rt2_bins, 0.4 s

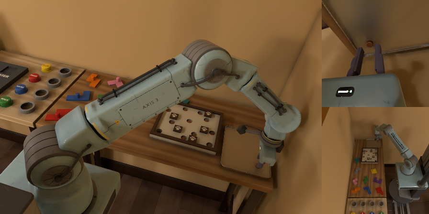R 408 -527 40, 1 1 -100, 100 -2 1, 28. Base. Camera -249 -307 726, 74 16 -65, 28 -96 7

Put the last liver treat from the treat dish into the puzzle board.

0 126 128 115 128 128 128 156 128 128 128
